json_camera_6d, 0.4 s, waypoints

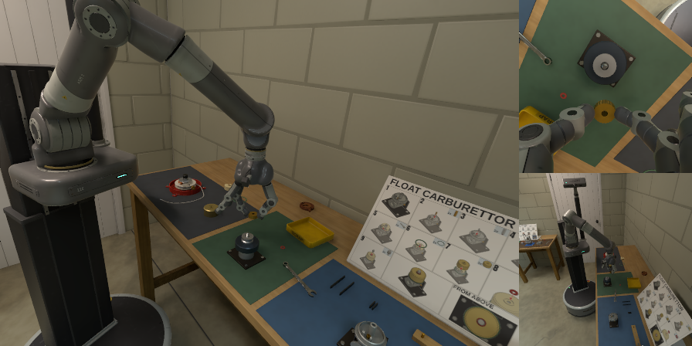R -20 117 848, -5 92 38, -95 -16 27, 24, tips 0 -26 176, 30 103 173, 0 22 178, -30 95 177. Base. Camera 1418, 8 -92 -37
{"arm": {"position": [-0.020, 0.117, 0.848], "rotation": [-0.305, 0.350, -0.886, -0.951, -0.157, 0.266], "gripper": 0.024, "thumb": [0.000, -0.026, 0.176], "index": [0.030, 0.103, 0.173], "middle": [0.000, 0.022, 0.178], "ring": [-0.030, 0.095, 0.177]}, "base": [0.000, 0.000, 0.000]}

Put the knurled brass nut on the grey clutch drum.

{"arm": {"position": [-0.032, 0.147, 0.804], "rotation": [-0.277, 0.337, -0.900, -0.955, -0.204, 0.217], "gripper": 0.010, "thumb": [0.000, -0.017, 0.173], "index": [0.030, 0.108, 0.170], "middle": [0.000, 0.008, 0.173], "ring": [-0.030, 0.095, 0.177]}, "base": [0.000, 0.000, 0.000]}
